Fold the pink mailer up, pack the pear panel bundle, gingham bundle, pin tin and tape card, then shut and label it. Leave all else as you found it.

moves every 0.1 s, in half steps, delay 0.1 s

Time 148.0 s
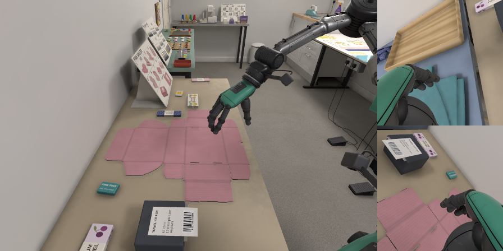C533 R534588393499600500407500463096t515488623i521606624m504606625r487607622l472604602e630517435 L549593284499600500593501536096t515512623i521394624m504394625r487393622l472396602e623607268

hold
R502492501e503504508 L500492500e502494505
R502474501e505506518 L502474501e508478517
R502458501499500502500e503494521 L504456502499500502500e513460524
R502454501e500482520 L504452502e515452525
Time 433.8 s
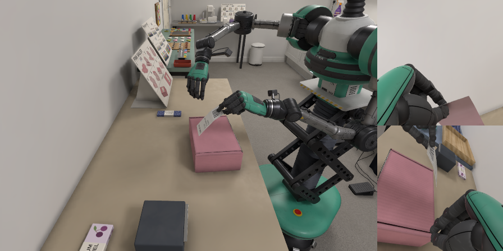C533 R513594459496599487474486404000t515541624i521551626m504550625r487551622l472553610e569539554 L527586416416553510554583510000t515457624i516446625m506455562r490457556l478459551e658614414

L492500560
L499500522499502502500
hold
hold
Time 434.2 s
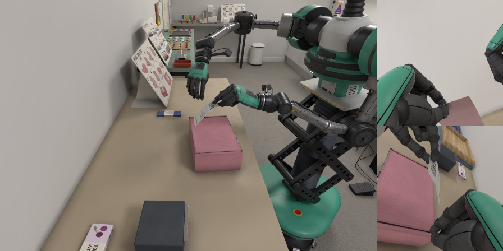C533 R513594459496599486474486404000t515541624i521551626m504550625r487551622l472553610e569539554 L526586427416553511554584509000t515456624i516446625m506455562r490457556l478459551e657614421

hold
hold
L503524499
L508548497
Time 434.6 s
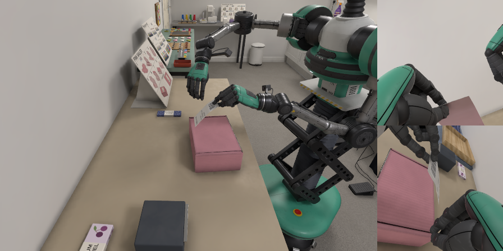C533 R513594459496599487474486404000t515541624i521551626m504550625r487551622l472553610e570539554 L526586426416552511553584508000t515456624i516446625m506455562r490457556l478459551e657614420

L514554498501500498500
L521546499
L523542502501500494500
L523540502500500491500
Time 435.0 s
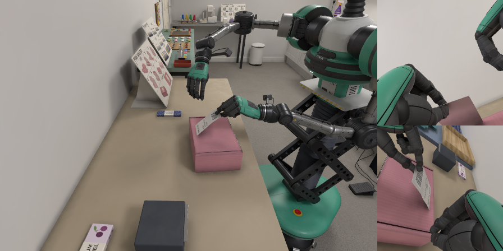C533 R513594459496599487474486404000t515541624i521551626m504550625r487551622l472553610e569539554 L529598426416554512555583509000t515456624i516446625m506455562r490457556l478459551e663614419

L522536501501502487500
R502500492 L517536501503502484500
R508508455500502500500 L511534501503500479500
R513518416 L506530501502500477500
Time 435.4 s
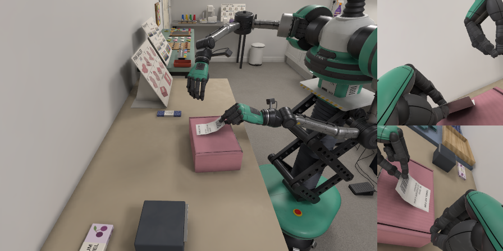C533 R513594457496599486474486404000t515541624i521551626m504550625r487551622l472553610e569539554 L533606427423562513563577509000t515456624i516446625m506455562r490457556l478459551e668614419

R518522396e484502417 L503518499501500485500e494500493
R518524396e487502414 Le498500490
R517532413e492510423
R513544435
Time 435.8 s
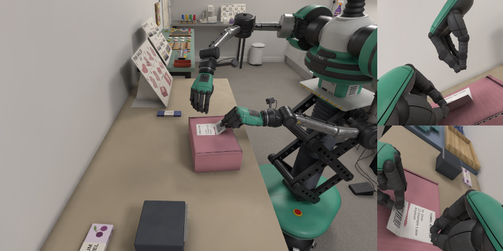C533 R517600436497599487474486404000t515541624i521551626m504550625r487551622l472553610e566540538 L534609426428568513570571510000t515457624i516446625m506455562r490457556l478459551e667614419

R508550455
R506550468
R504544482
R501536494
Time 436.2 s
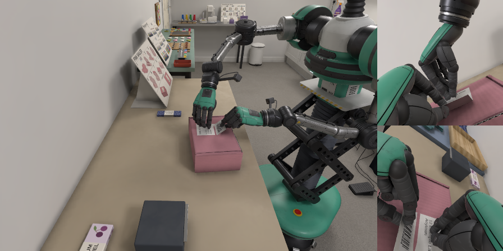C533 R518611426497599487473486405000t515542624i521551626m504550625r487551622l472553610e566547526 L534610426428569513570571510000t515457624i516446625m506455562r490457556l478459551e667614419

R499522502t501507497i500494498m501498499
R501520503t502520491i499488494m501495497
Rt504529484i498481491m501491495 Lt503488495i502513494
Rt504529484
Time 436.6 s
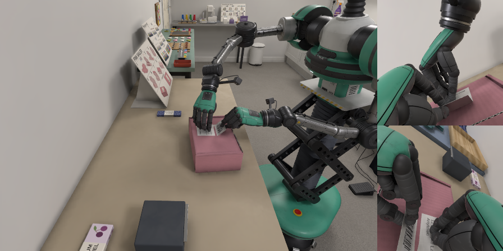C533 R518612426496599486473485405000t515544622i522551625m504549624r487551622l472553610e566547526 L534610427428569513570571510000t515457624i516447625m506455562r490457556l478459551e667614419

Lt503491497i502510496
Rt505527485i498482491 L500494500t501497499i501503499
Lt500501500i500499500
L500494500t500501500i500498500e499498484
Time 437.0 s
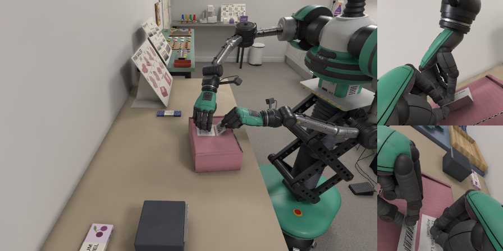C533 R518612426496599486474485405000t514546622i521550625m504548624r487551622l472553610e566548526 L534610426428569513570571510000t515458624i517447625m506455562r490457556l478459551e667614419

L500494500t500501500i499497500
L500492500t500502499i499497500
L500492500t500507499i499494500m500500502r500501501l500501501e499498484
Lt501512499i499490500r500503503l501502503
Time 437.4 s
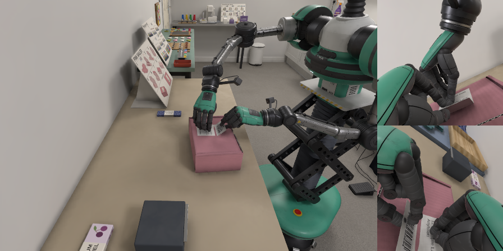C533 R518612426496599486473485405000t514546622i521550625m504548624r487551622l472553610e566548526 L534609427428569513570571510000t514463625i516444625m506455563r490457556l478459551e667614417

Rt504520490i499487494m500496498 L501492498t502511499i499492501m500501507r500502506l500502505
Rt503512495i499492497m500498500 Lt502509499m500503506
Rt501503499i499497499m500501501 Lm500501507r500500503l500500502
Rt500494501i497503501m500503502 Lm500500505r500500502l501500502
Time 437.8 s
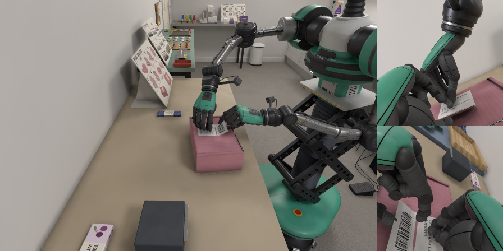C533 R518612426496599485473485405000t514548621i524548625m504548624r487551622l472553610e566548526 L534608426428568513570571510014t515475624i515434626m507457569r490460562l478461556e667614415

Rt500495501 Lt502501500r500500502
Rt500496500i500501500 L501498498501500498500t502499501m500500502r500500502
Rm499503502 L507494499r500500502l500500502e505498485
Rt501503499i500497499m499501501 L514490498t501497501r500500502e511496476
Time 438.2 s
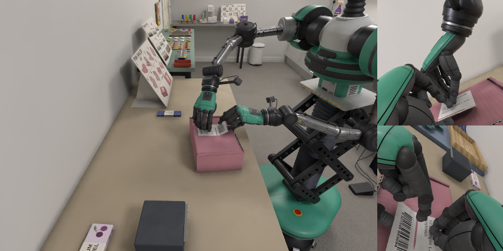C533 R518612426496599486473485405000t514544621i522550625m504548624r487551622l472553610e566548526 L534608426429569513570571510015t515476624i515435626m507457573r490460564l479461557e667614414

Rt502516493i498491496m500498499 L521490497r500500502l500500502e520496476
Rt504527486i497485492m501495497 L531490495t501497500
Rt505526486i497484492 L536492495t500498500
Rt505524487m501494497 L531496495t499498500
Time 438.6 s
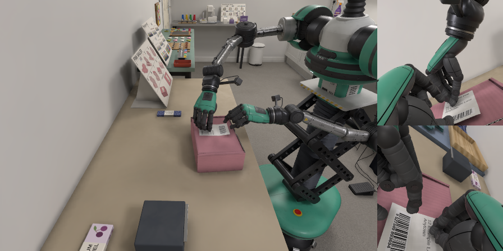C533 R519612426496599486474485405000t513548620i521549625m503548623r487551622l472553610e566548526 L540606425428569513570571510012t516473625i515435626m507457574r490460566l479461559e671613410

L517500497
Rt505519490i500486494m501494498
Rt504511494i501491496m501497499
Rt503503498i503496499m501499501
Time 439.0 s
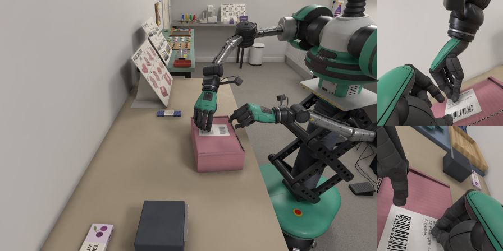C533 R519612426496599485474485405000t511548620i517550625m502549624r487551622l472553610e566548526 L543606425429569513570571510011t515471625i515435626m507457574r490460566l479461560e675612409

Rt503494501i505500501m501502502
Rt500493501i501501501m500502502
Rt500494501i501502501 L496500498
Rm499503502
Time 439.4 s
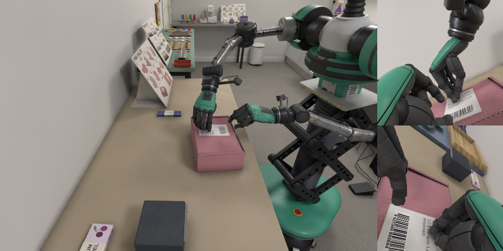C533 R518612426496599486473485405000t513545620i522550625m503549624r487551622l472553610e566548526 L543606425429569513570571510011t515471625i515435626m507457574r490460566l479461560e675612409

L496502498
hold
Rt500496501
Ri501502501
L520492496
L556476489
